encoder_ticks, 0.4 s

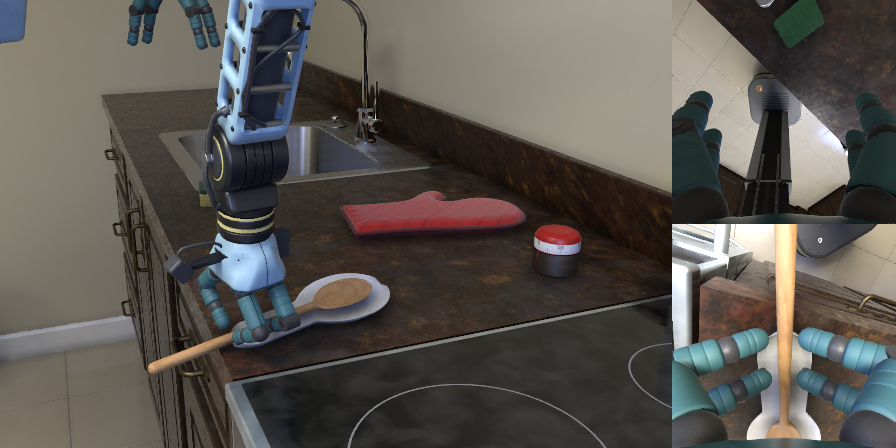R joints 45 109 -125 126 -153 18 172, 108 -403 10, 9 11 -99, 45 88 13, 19, tips 19 -18 108, 19 17 109, -19 18 109, -19 -18 109. L joints 122 -8 -125 72 -45 69 -30, 470 -68 295, 0 0 -100, 0 -100 0, 112, tips 19 66 131, 19 -66 131, -19 -66 131, -19 66 131. Torso joints 905. Camera -512 -791 406, 86 38 -34, 41 -91 0
2563,3288,630,3486,309,2252,4001,19,19,-18,108,19,17,109,-19,18,109,-19,-18,109,3433,1962,624,2867,1541,2834,1711,112,19,66,131,19,-66,131,-19,-66,131,-19,66,131,905

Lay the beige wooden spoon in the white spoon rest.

2450,3472,789,3629,566,2259,3740,20,19,-18,108,19,17,109,-19,18,109,-19,-18,109,3434,1963,625,2867,1542,2835,1710,112,19,66,131,19,-66,131,-19,-66,131,-19,66,131,904
